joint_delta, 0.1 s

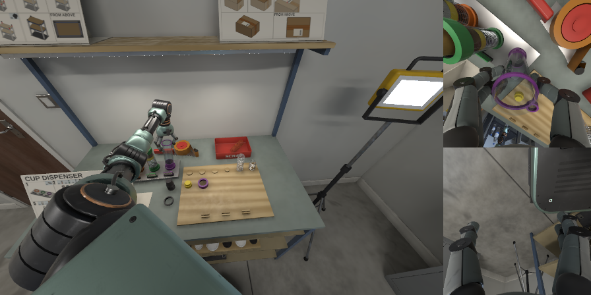R joints -25 3 45 1 -12 -87, 74 -278 542, 14 -4 -99, 5 100 -4, 126, tips 0 -75 146, 12 74 147, -12 74 147. L joints 33 51 56 36 -106 139, 443 652 1025, -16 3 -99, 96 -24 -16, 42, tips 0 30 145, 12 -29 146, -12 -30 146. Torso joints 833. Base. Head 35 43. Camera 119 50 1599, 60 42 -69, 57 -82 0

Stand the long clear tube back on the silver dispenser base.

R500500500499500501500i500500500 L493503508508504505485t500477492i500517496m500520494 B500500500 E499500
